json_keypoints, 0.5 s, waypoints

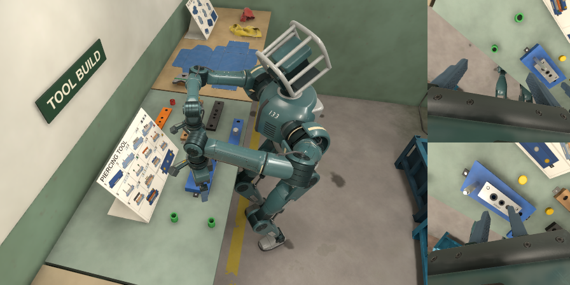R 446 7 200, 0 0 -100, 34 -94 0, 34. L 493 268 297, 0 0 -100, 0 -100 0, 110. Base. Camera 598 821 1122, -19 -65 -74, -96 29 -2
{"right": {"points": [445.0, 6.9, 320.3, 436.5, 32.0, 200.2, 454.7, -18.3, 200.3]}, "left": {"points": [492.6, 268.1, 416.7, 492.8, 202.9, 296.8, 492.6, 332.9, 296.6]}, "base": [0.0, 0.0, 0.000]}

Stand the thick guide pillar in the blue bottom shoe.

{"right": {"points": [405.3, -181.6, 315.0, 396.1, -156.8, 194.9, 414.2, -207.1, 195.1]}, "left": {"points": [492.7, 268.1, 416.1, 492.8, 203.0, 296.2, 492.7, 333.0, 296.1]}, "base": [0.0, 0.2, 0.000]}
